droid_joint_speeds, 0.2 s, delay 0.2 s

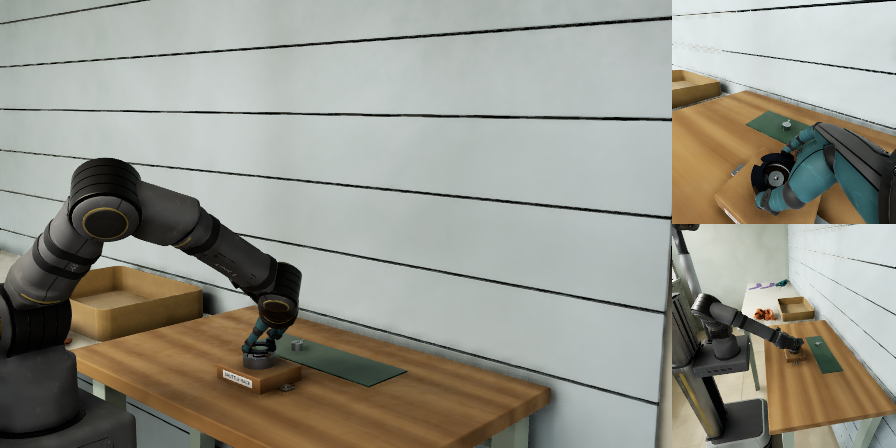R joints 91 42 64 114 21 41 -47, 440 -83 70, -10 62 -78, 99 15 -1, 38, tips 12 5 105, 12 72 105, 5 38 52. Torso joints 540. Base. Camera -426 -1062 488, 73 67 -16, 68 -74 0

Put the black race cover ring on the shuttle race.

[-0.01, 0.03, -0.02, 0.01, -0.01, -0.03, -0.02, 0.72, 0.000, 0.000, 0.000, 0.000, 0.000, 0.000, 0.000, 0.000, 0.000, 0.000, 0.000, 0.000, 0.00]
